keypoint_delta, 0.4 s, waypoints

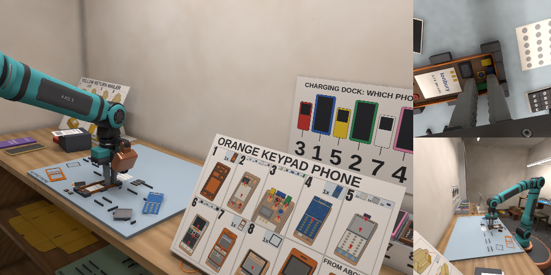R -294 465 1022, 0 100 0, 65 0 76, 13. Base. Camera 496, 1 28 96, 100 -5 0

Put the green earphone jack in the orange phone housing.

R499501500491499488511499511 B500500500
